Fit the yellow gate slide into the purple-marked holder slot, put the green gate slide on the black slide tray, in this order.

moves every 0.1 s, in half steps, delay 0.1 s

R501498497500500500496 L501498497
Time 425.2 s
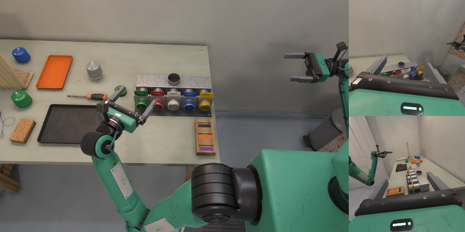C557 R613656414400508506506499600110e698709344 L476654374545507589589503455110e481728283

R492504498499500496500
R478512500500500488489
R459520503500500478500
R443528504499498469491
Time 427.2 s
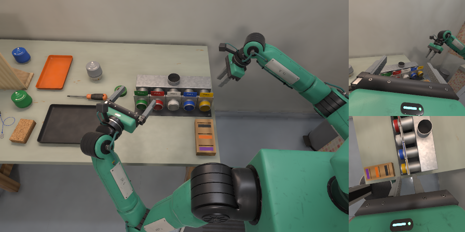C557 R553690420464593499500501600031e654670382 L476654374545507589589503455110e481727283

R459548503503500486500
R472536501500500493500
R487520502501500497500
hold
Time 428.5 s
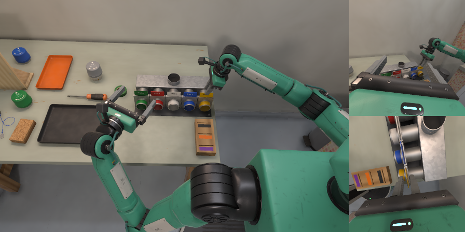C557 R544708421474597500500500600018e640672380 L476654374545507589589503455110e481728283

R502530499
R502516496
hold
hold
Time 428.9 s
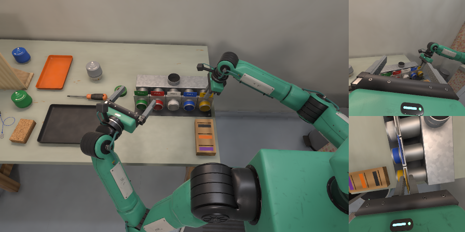C557 R544715421474597500500500600013e640676379 L476654374545507589589503455110e481728283

R502496499500500500487
hold
hold
hold
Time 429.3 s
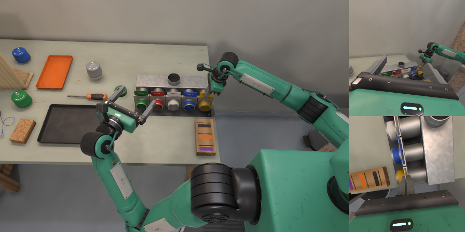C557 R544715421475597499500500600001e640676379 L476654374545507589589503455110e481728283

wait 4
R503496498
R504496495
R504496495
hold
hold
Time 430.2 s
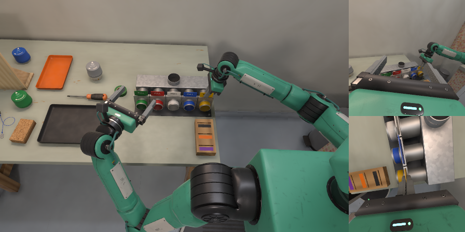C557 R544715421474597500500500600001e640676379 L476654375545507589589503455110e481728283

R502474496
R503448498
R503424498e492468510
R502414496e488464510
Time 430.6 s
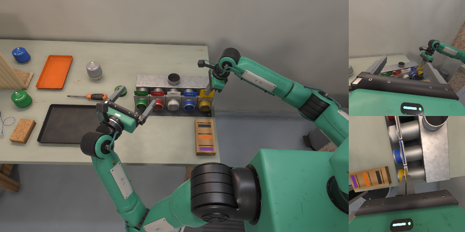C557 R544708421474597500500500600001e640673380 L476654374545507589589503455110e481728283

R502408496
R502408492
R501414473
R502428448
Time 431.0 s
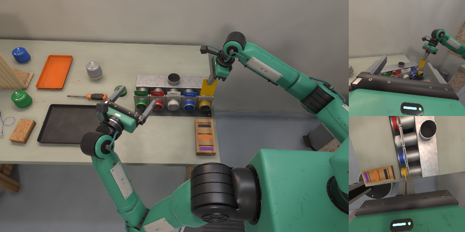C557 R544689420474597500500500600001e639664382 L476654374545507589589503455110e481728283

R501460421
R500494402e510530493
R499514393e516528495
R500520390e521514499
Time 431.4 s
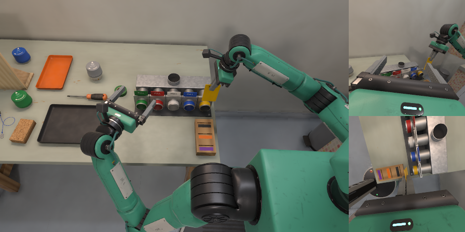C557 R544683402474597500500500600001e641664383 L476654374545507589589503455110e481727283

R499524388e513514498
R500524390e503526493
R501530395
R500538402
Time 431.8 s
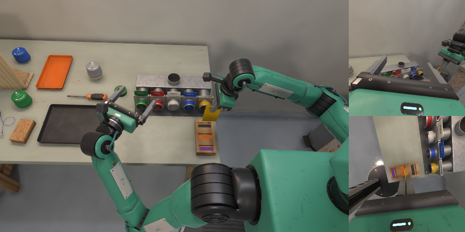C557 R544688380474597500500500600001e644668382 L476654374545507589589503455110e481728283

R500552419 L503498498
R498560439
R501554461
R503538479
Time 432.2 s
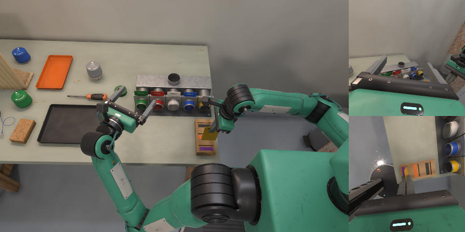C557 R543699364474597500500500600001e643676379 L476654374545507589589503455110e481728283

R502518492
hold
hold
hold
R502506503
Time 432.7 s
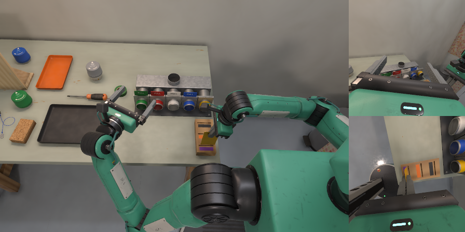C557 R543703363474597500500500600001e644679378 L476654374545507589589503455110e481728283

R500516507
R499518506
R499514503
R500508500
